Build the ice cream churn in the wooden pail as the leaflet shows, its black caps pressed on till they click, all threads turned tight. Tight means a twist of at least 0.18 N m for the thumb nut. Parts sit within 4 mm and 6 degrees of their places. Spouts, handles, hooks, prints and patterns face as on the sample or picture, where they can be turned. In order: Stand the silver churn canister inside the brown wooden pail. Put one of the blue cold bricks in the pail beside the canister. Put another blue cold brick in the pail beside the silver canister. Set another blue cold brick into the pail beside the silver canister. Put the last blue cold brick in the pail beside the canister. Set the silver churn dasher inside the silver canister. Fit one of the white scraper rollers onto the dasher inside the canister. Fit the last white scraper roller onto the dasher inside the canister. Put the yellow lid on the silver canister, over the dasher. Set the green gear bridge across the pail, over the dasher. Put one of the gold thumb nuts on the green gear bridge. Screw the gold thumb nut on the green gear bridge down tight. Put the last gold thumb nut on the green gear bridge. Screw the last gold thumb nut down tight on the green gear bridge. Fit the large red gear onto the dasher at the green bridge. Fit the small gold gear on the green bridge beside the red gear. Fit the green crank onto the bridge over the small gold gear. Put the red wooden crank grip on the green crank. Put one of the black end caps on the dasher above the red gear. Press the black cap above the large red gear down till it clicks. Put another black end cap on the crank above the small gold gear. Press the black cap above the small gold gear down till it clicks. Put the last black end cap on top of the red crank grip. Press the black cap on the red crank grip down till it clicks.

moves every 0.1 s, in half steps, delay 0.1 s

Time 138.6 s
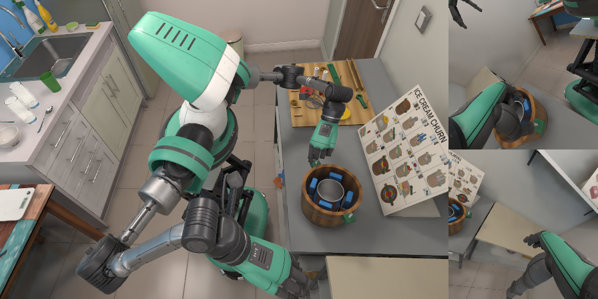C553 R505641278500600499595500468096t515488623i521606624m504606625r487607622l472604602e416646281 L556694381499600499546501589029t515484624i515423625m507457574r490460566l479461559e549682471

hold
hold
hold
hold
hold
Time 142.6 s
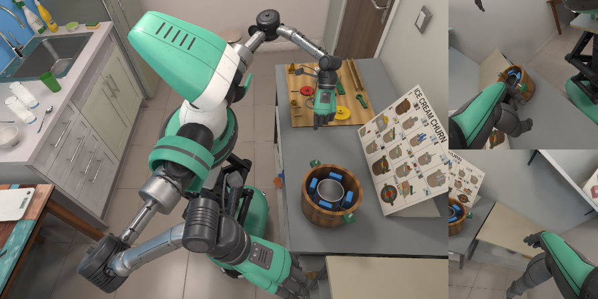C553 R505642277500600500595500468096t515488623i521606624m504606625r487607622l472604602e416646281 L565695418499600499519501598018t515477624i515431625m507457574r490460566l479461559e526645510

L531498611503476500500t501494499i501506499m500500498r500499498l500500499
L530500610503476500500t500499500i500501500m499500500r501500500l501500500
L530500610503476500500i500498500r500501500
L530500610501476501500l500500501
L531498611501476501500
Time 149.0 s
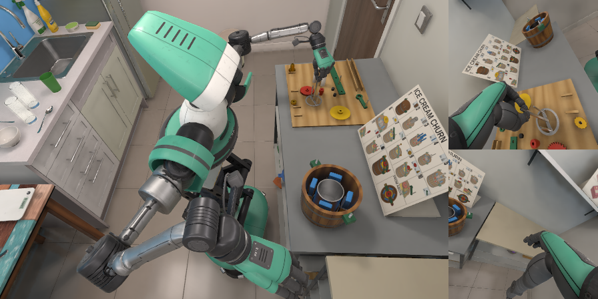C553 R506641277500600500595500468096t515488623i521606624m504606625r487607622l472604602e416645282 L584706494500600499463501593000t515462623i516445625m507456563r490458556l478458551e497669523

L495430448
L494432435499500504500
L492438419499502504500
L490446407497502506500
L489458397497502506500
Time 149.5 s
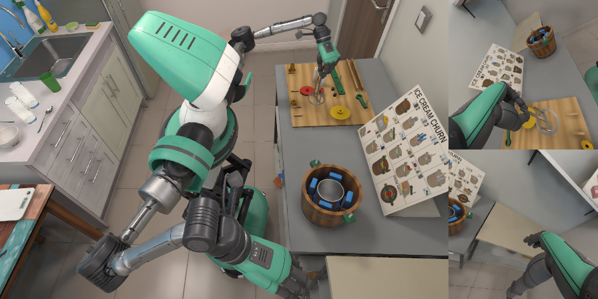C553 R506641277500600500595500468096t515488623i521606624m504606625r487607622l472604602e416645282 L583690478498600498464502593000t515462623i516445625m507455563r490458556l478458551e501664522

L487464393499502507500
L487470390499502507500
L489470388497502506500
L490472390496502504500
L487472390494502506500
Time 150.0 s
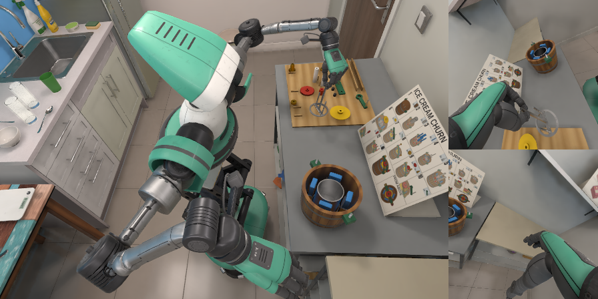C553 R506641277500600500595500468096t515488623i521606624m504606625r487607622l472604602e416645282 L581682451492600496465501594000t514462623i516445625m507455563r490458556l478458551e510656520

L489472391496502507500
L489472388497502506500e553448463
L489472388497502506500t504480492r499499500e553444457
L487472390496502504500e549442453
L489474391497502506500e550448446
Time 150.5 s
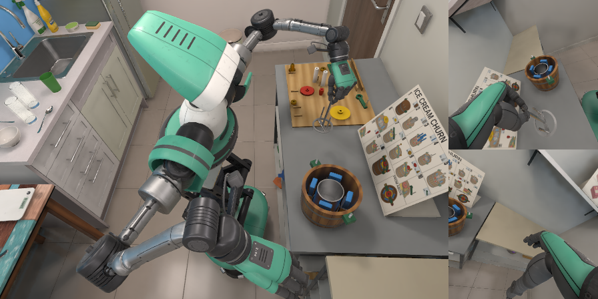C553 R506641277500600500595500468096t515488623i521606624m504606625r487607622l472604602e416645282 L578675423486599494467501594000t515462623i516445625m507455563r490457556l478458551e523644512

L490470390497502506500e550446437
L489472388497502506500e550454432
L489470388496500504500e544456429
L487472390496500504500e540458425
L489472391496502504500e537462419
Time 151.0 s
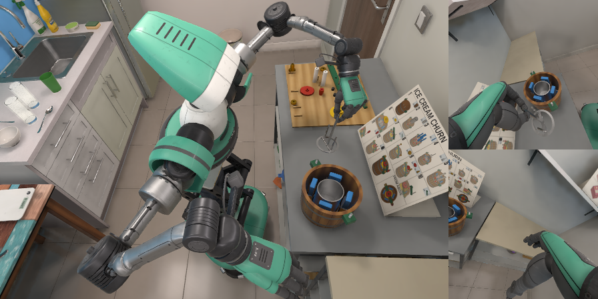C553 R506642277500600500595500468096t515488623i521606624m504606625r487607622l472604602e416646281 L575669395481598493469501595000t515462623i516445625m507455563r489457556l478458551e536632496

L489478391497502506500e534468413
L489486391496502507500e530476415
L490498398497502506500e527484415
L492510408496502504500e523494425
L492526425497500503500e520504436
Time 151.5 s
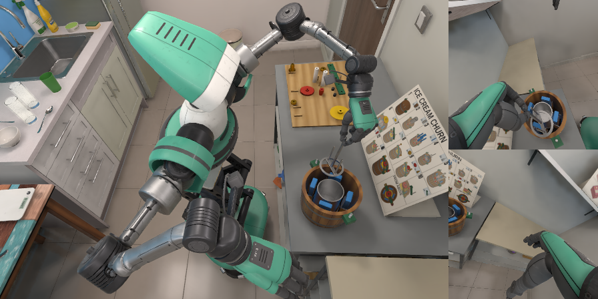C553 R506642277500600500595500468096t515488623i521606624m504606625r487607622l472604602e416646281 L573666368476597492471501596000t515462623i516445625m507455563r489457556l478458551e545624474

L494534441497500503500e515508453
L495538462
L498536476
L500528492
L500520497
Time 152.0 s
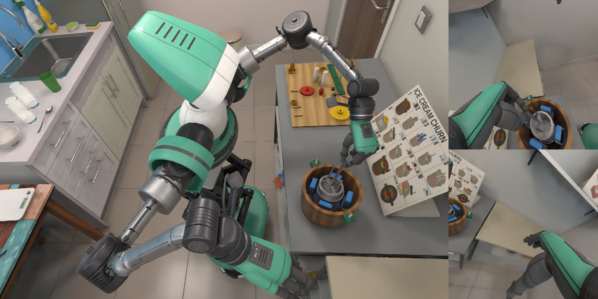C553 R506642277500600500595500468096t515488623i521606624m504606625r487607622l472604602e416645282 L572674356474596491471502596000t515462623i516445625m507455563r489457556l478458551e549626463

L500510500
L500504500499500501500
hold
hold
L499498501
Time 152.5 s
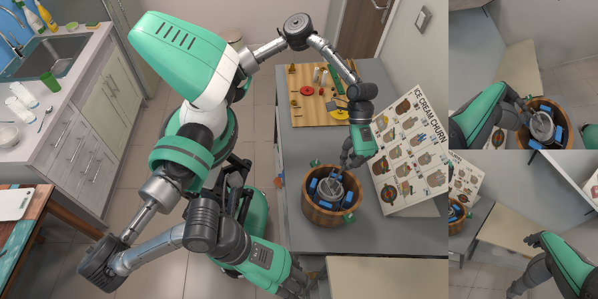C553 R506642277500600500595500468096t515488623i521606624m504606625r487607622l472604602e416645282 L572677356474596490471502596000t515462623i516445625m507455563r489457556l478458551e549628462

hold
hold
Lt505480492
hold
hold
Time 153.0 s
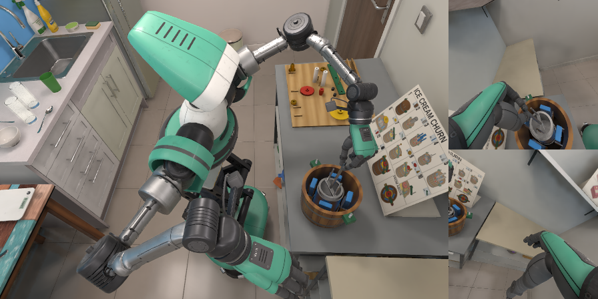C553 R506642277500600500595500468096t515488623i521606624m504606625r487607622l472604602e416645282 L572677356474596490471502596000t515462624i516445625m507455563r489457556l478458551e549628462

L499498501500496500500
L497502500500492500500
L496504499500488500500
L494504497500486500500
L496506499500488500500
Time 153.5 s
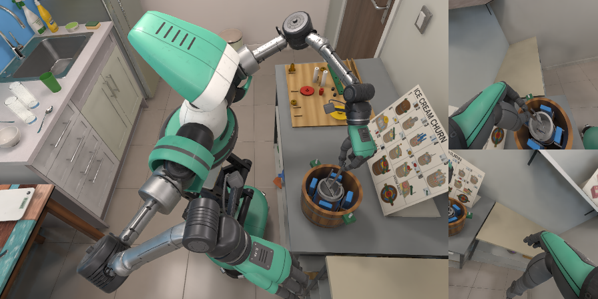C553 R506642277500600500595500468096t515488623i521606624m504606625r487607622l472604602e416645282 L571678356474596488466502594000t515462624i516445625m507455563r489457556l478458551e549627463

L497508500
L501506501
L509502503
L513500504
L513498504e499498499
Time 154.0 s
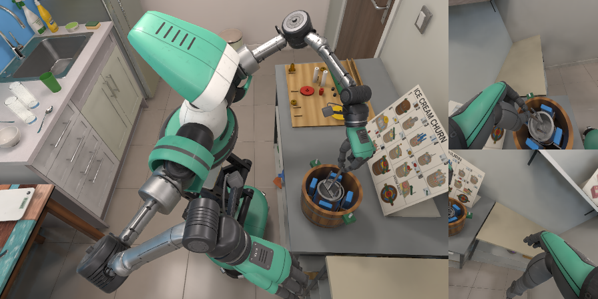C553 R506642277500600500595500468096t515488623i521606624m504606625r487607622l472604602e416645282 L572680356475596487462502592000t515462624i516445625m507455563r489457556l478458551e549626463

L510498504
L509500503
L504504501
L501508501
L497510500
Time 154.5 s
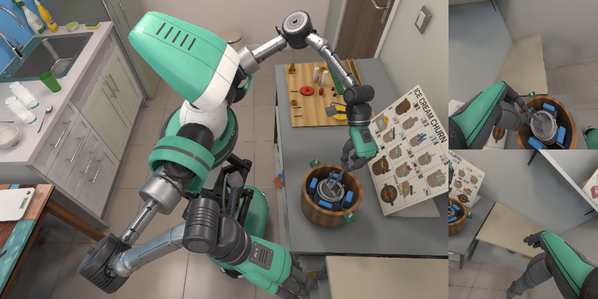C553 R506642277500600500595500468096t515488623i521606624m504606625r487607622l472604602e417646281 L574681356475596487462502592000t515462624i516445625m507455563r489457556l478458551e549626463

L497510500
L497510500
L497506500
hold
hold
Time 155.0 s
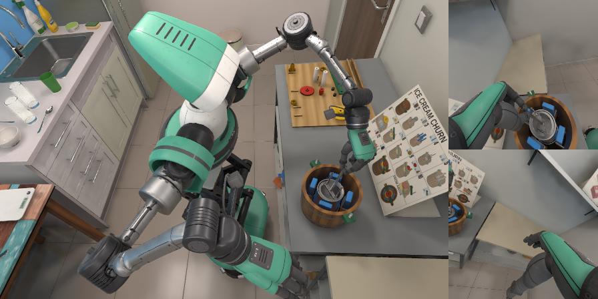C553 R506642277500600500595500468096t515488623i521606624m504606625r487607622l472604602e417646281 L574683356475596487462502592000t516462624i516445625m507455563r489457556l478458551e549627463

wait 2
L497500500500498497500
L494504500501498493500
L492508500503500489500
L487510499504500484500
L486516497504500482500
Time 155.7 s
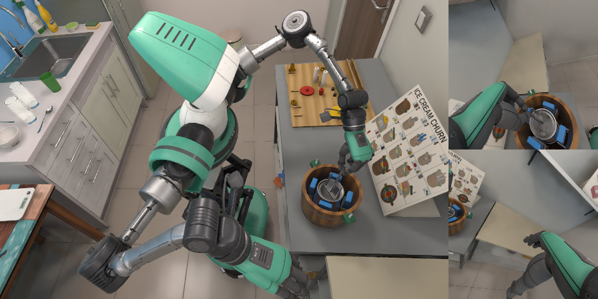C553 R506642277500600500595500468096t515488623i521606624m504606625r487607622l472604602e417646281 L573685356480597488461503592000t516462624i516445625m507455563r489457556l478458551e548626463

L483522497504500479500
L483526497505500477500e480458478
L486528497505500480500e480460475
L489530497504500484500e488476478
L492534500501500490500e500500486
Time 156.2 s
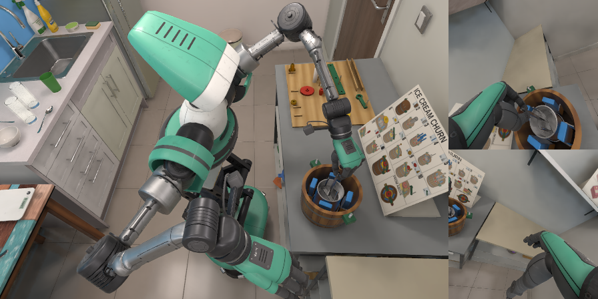C553 R505641277500600500595500468096t515488623i521606624m504606625r487607622l472604602e416645282 L569691355497600493462505592000t516462624i516445625m507455563r489457556l478458551e544617459

L494532500501500493500e507512493
L499528501e511518497
L500522500e511518497
L500514500
L499510499
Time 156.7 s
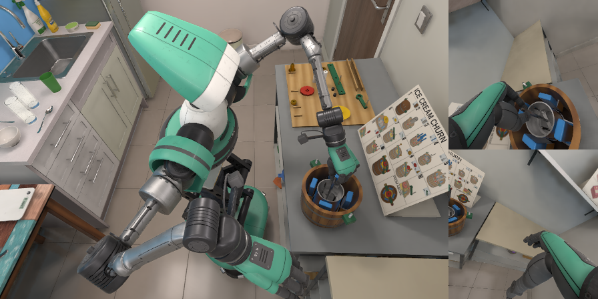C553 R506642277500600500595500468096t515488623i521606624m504606625r487607622l472604602e416646281 L569699355501600494462506592000t516462624i516445625m507455563r489457556l478458551e546619457

hold
L499502501
hold
hold
L500496500
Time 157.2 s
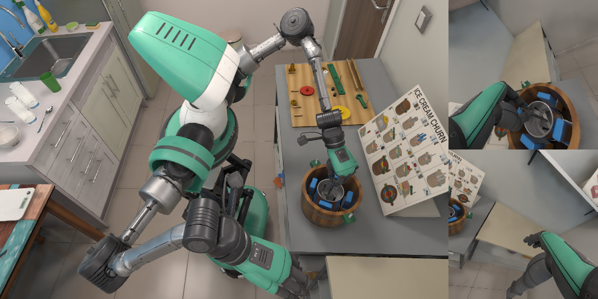C553 R506642277500600500595500468096t515488623i521606624m504606625r487607622l472604602e416646281 L568701355501600494462506592000t516462624i516445625m507455563r489457556l478458551e546620457

hold
hold
hold
L499504501500504500500
L500510503500506500500t503480492
L501520501499510499500
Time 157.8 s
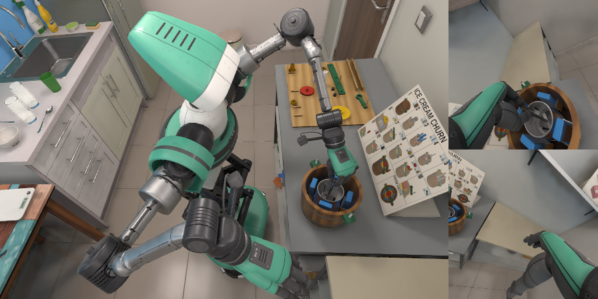C553 R505642277500600500595500468096t515488623i521606624m504606625r487607622l472604602e416646281 L568701355501600494464506593000t516462624i516445625m507455563r489457556l478458551e546620457

L501524501499512499500
L500524500
L500518500500504500500
L499512501
L499508501
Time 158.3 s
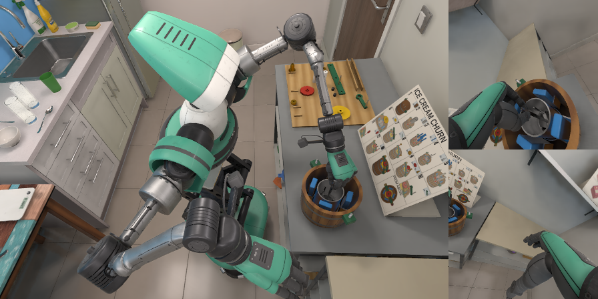C553 R506642277500600500595500468096t515488623i521606624m504606625r487607622l472604602e416646281 L569707355501600494470506595000t516462624i516445625m507455563r489457556l478458551e549625457

Le506514506
L500502500
L500500500
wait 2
Lt501490496i502510496
Lt501500500i500501500
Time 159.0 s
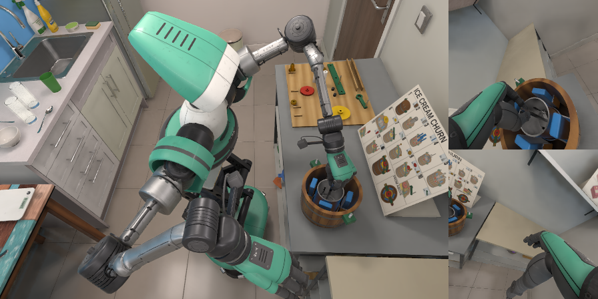C553 R505642277500600500595500468096t515488623i521606624m504606625r487607622l472604602e417646281 L569708355501600494470506595000t516462624i516445625m507455563r489457556l478458551e550627457

Lt500501500i500499500
Lt500501500i499499500
Lt500502500i500498500
Lt500502500i499498500
Lt500506500i499493500m500500503r500502503l501502502
Lm500501504r500501503l500501503
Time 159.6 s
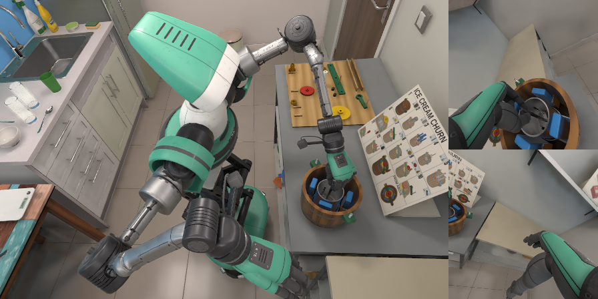C553 R505642277500600500595500468096t515488623i521606624m504606625r487607622l472604602e417646281 L569708355501600494470506595002t515466624i516442625m507455563r489457556l478458551e550627457

Lm500501508r500502507l501502505
L500500500r500500504l500501503
Lr500500503l500500502
Lm499500502r500500502l500500502
L499492501t500500501m499500502
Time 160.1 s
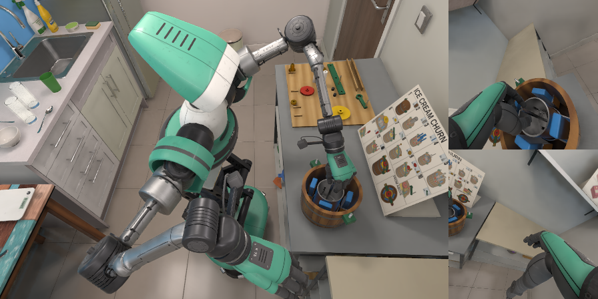C553 R505642277500600500595500468096t515488623i521606624m504606625r487607622l472604602e417646281 L569708355501600494470506595009t515470624i515436625m507457571r490459562l478460556e550627457

L499480501r500500502
L501458504t500506500i500494500m500500502r500500502l501500501
L503434511t500508500i500492500l501500501
L507438535500494500500
L515468573500488500500r500501501l500500501
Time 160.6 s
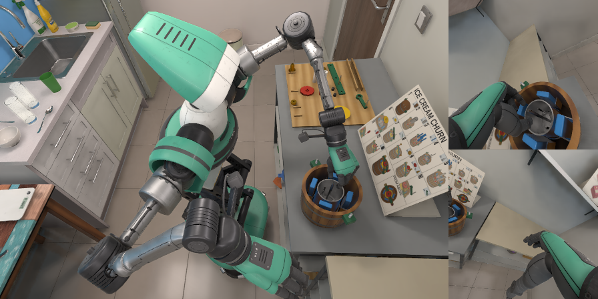C553 R506642277500600500595500468096t515488623i521606624m504606625r487607622l472604602e417646281 L569698357501600493469507595018t515476624i515430625m506457574r490459565l479460558e549626461

L522498603501484501500l500501501
L524510616501482501500
L523512614501482501500e474544606
L524512613501482501500e469558609
L525512611501482501500e462564602
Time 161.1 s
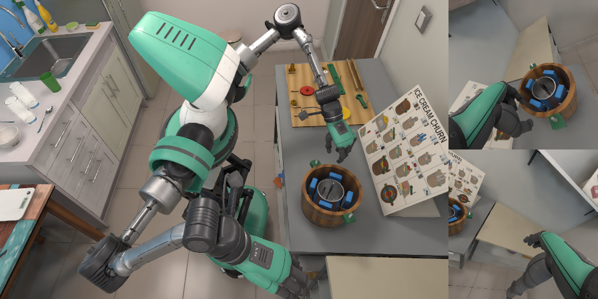C553 R505641277500600500595500468096t515488623i521606624m504606625r487607622l472604602e417646281 L574698382501600494456506590021t515478624i515428625m506457574r490460566l478461560e543628483

L524512613501482501500e450562597
L524512613503484500500
L524510613503484500500
L524510610501482501500
L524512613501482501500
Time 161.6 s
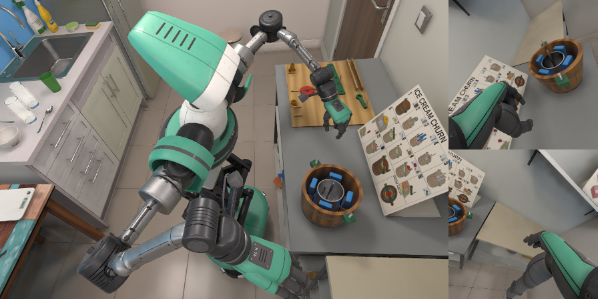C553 R505641277500600500595500468096t515488623i521606624m504606625r487607622l472604602e416646281 L580701410502600495443506582021t515478624i515428625m506457574r490460566l478461560e530644506

L524512613501482501500
L524510613501482501500
L525510611501482501500
L525512611503484500500
L525512611503482500500
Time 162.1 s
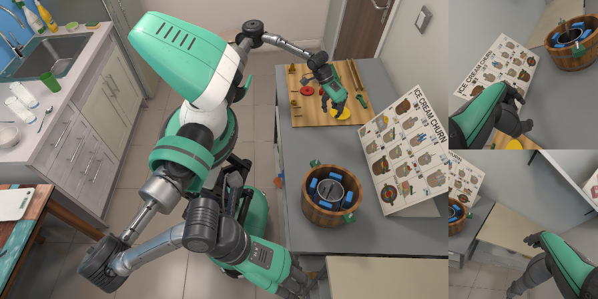C553 R505641277500600500595500468096t515488623i521606624m504606625r487607622l472604602e416646281 L585704439502600495431505572021t515478624i515428625m506457574r490460566l478461560e512657519

L523510611501482501500
L523510611501482501500
L523510611501482501500e459526508
L525510611501482501500e468524505
L525510611501484501500e475518503
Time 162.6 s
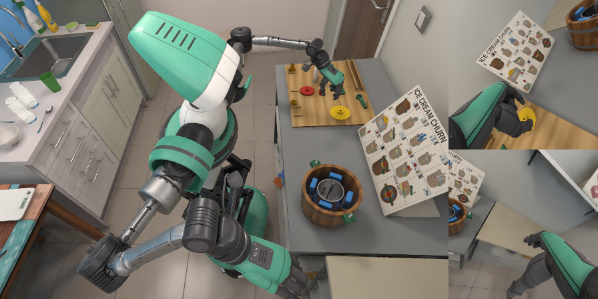C553 R505641277500600500595500468096t515488623i521606624m504606625r487607622l472604602e416646281 L591707467502600496420504560021t515478624i515428625m506457574r490460566l478461560e499665523

L525512611501484501500e477512503
L525512611503482500500e484510502
L525510611503482500500e492508500
L523510611501482501500
L523510611501482501500
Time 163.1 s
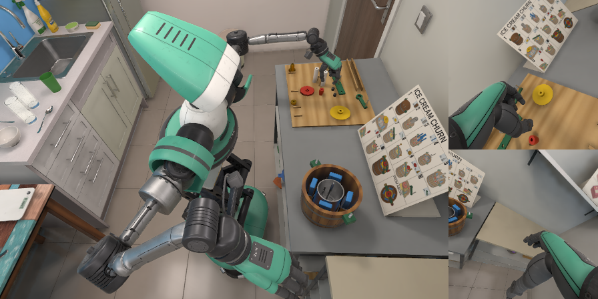C553 R505641277500600500595500468096t515488623i521606624m504606625r487607622l472604602e416646281 L597710495501600497412503548021t515478624i515428625m506457574r490460566l478461560e494669523

L524514610503482500500
L525516606503484500500
L522520597500484500500
L517522580500486500500e520498497
L512524559501490499500
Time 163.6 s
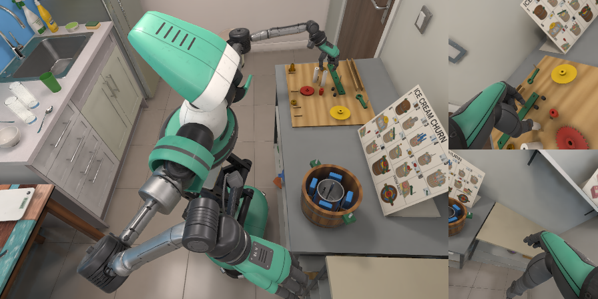C553 R505641277500600500595500468096t515488623i521606624m504606625r487607622l472604602e416646281 L602715522501600497406502535021t515478624i515428625m506457574r490460566l478461560e497666523

L509520534
L504514513
L500510503
hold
hold
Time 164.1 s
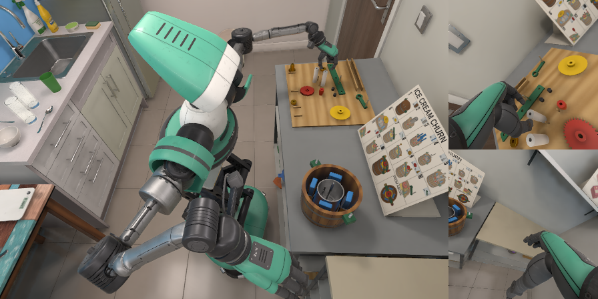C553 R505641277500600500595500468096t515488623i521606624m504606625r487607622l472604602e417646281 L603719528502600498405502532021t515478624i515428625m506457574r490460566l478461560e499666523

hold
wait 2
L499504501501498501500
L500510503
L500520503
L500524503
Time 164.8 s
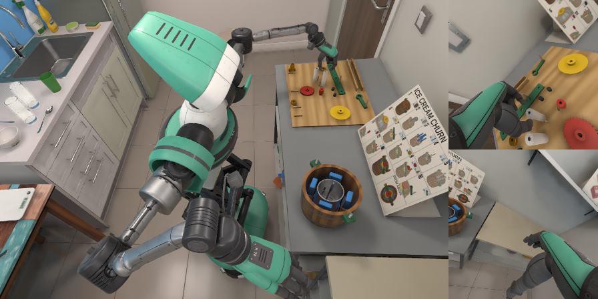C553 R505641277500600500595500468096t515488623i521606624m504606625r487607622l472604602e417646281 L603720529501600499405501531021t515478624i515428625m506457574r490460566l478461560e499666523

L499524501
L500518500
L500510500
L500506500
hold
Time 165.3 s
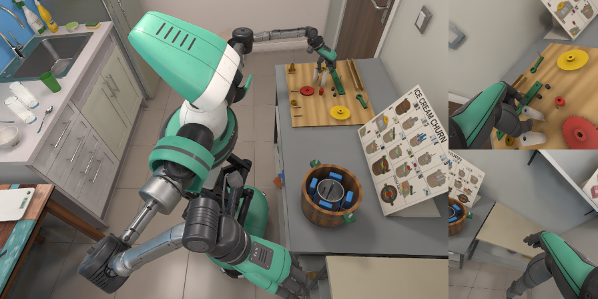C553 R505641277500600500595500468096t515488623i521606624m504606625r487607622l472604602e417646281 L603725529501600499405501531021t515478624i515428625m506457574r490460566l478461560e500666522

hold
hold
Lt500494500i500505500
hold
Li500505500
Lt500495500i500505500
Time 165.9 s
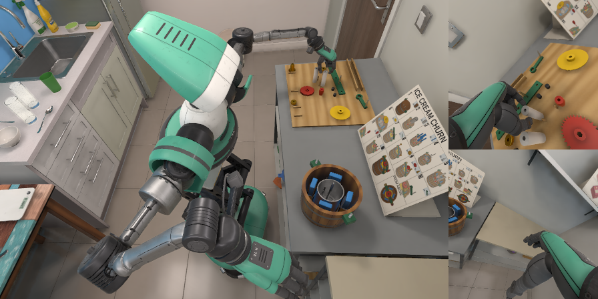C553 R505641277500600500595500468096t515488623i521606624m504606625r487607622l472604602e417646281 L603725529501600499405501531014t515474624i515432626m506457574r490460566l478461560e500666522

Lt500496500i500505500
Lt500496500i500506500
Lt499496500i500506500
Lt500498499i500502499
Lt501494498i501506498m500500499r500500499l501500499
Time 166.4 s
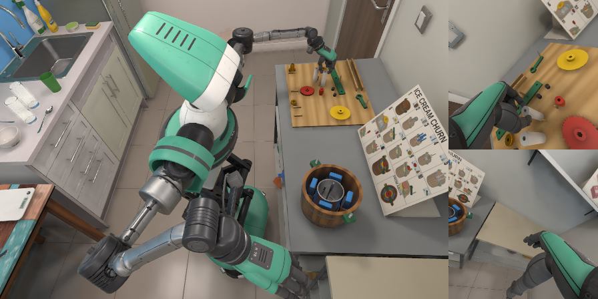C553 R505641277500600500595500468096t515488623i521606624m504606625r487607622l472604602e417646281 L603725529501600499405501531008t515470625i515437626m506457574r490460566l478461560e500666522

Lt501489497i501509497m500500497r500500497l501500497
Lt501488497i501511497
Li502511497m500500497r500500497l501499497
Lm500500497r500500497l501499497
Lm500500497
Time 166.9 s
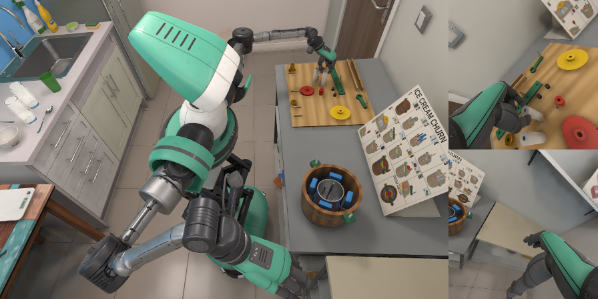C553 R505641277500600500595500468096t515488623i521606624m504606625r487607622l472604602e417646281 L603725529501600499405501531006t515469624i515438625m506457571r490460563l479461556e500666522

Lm500500497r500500497l500500498
Lm500500497r500499497l500500498
hold
L500496500m500500497r500499497l500499498
L500486500
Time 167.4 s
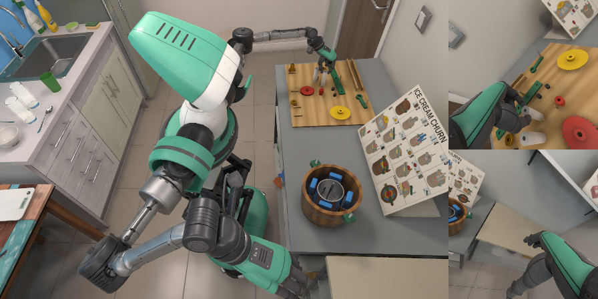C553 R505641277500600500595500468096t515488623i521606624m504606625r487607622l472604602e417646281 L603725529501600499405501531006t515469624i516438626m506456566r490459559l479460553e500666522

L500468497
L497442492t502488497m500499498r500499499l500499499
L496418484
L493408468500498500500
L490410451r499499499e487504502
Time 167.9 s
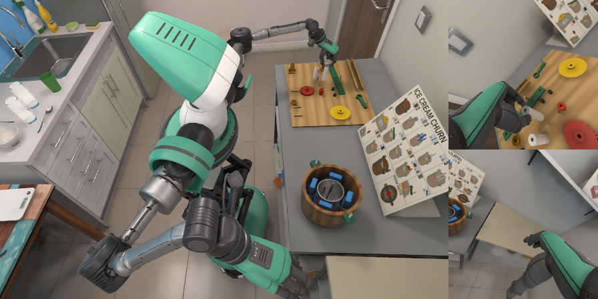C553 R505641277500600500595500468096t515488623i521606624m504606625r487607622l472604602e417646281 L603712527501600499405502531007t515468624i516438626m507455563r490458556l478459551e498666523

L486422428500496500500e487508502
L483436411500496500500e487506502
L479454398500496503500e490502502
L478466391500496503500e493500501
L479472387499496501500e500500500
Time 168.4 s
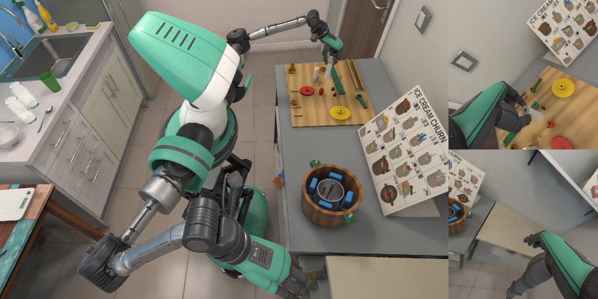C553 R505642277500600500595500468096t515488623i521606624m504606625r487607622l472604602e416646281 L599696506501600499404501528007t516468624i516438626m507455563r489458556l478458551e495667523

L477476386500496500500
L479478387500496500500
L477480389499496501500
L479478387497496500500
L477476386497496500500
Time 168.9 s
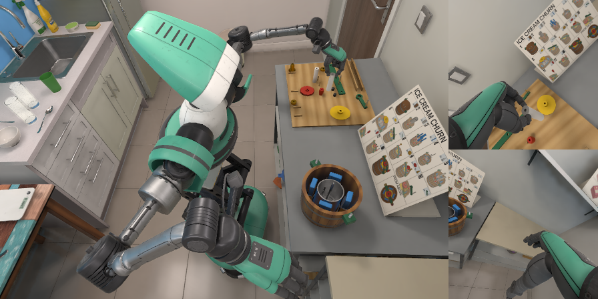C553 R505641277500600500595500468096t515488623i521606624m504606625r487607622l472604602e416645282 L594690478501600499403501524007t516468624i516438626m507455563r489458556l478458551e498664523

L477476386500494500500
L476478387
L479476387499496501500
L479476387497496500500
L479476387497494500500
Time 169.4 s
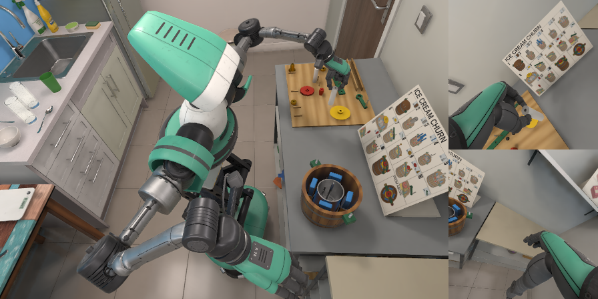C553 R505641277500600500595500468096t515488623i521606624m504606625r487607622l472604602e416645282 L588684449500600499402501521007t516468624i516438626m507455563r489458556l478458551e510656520

L476478387e572446452
L477478389500496500500e573438443
L479476387500496500500e570432434
L477478386500494500500
L477476386
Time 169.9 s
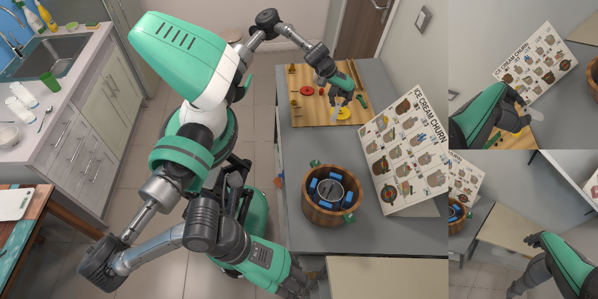C553 R505642277500600500595500468096t515488623i521606624m504606625r487607622l472604602e416646281 L583679421500600498401500517007t516468624i516438626m507455563r489458556l478458551e528642508

L476476387499496499500
L476476387497496500500e548446402
L476476387499494501500e540444393
L477476386
L477478386500496500500
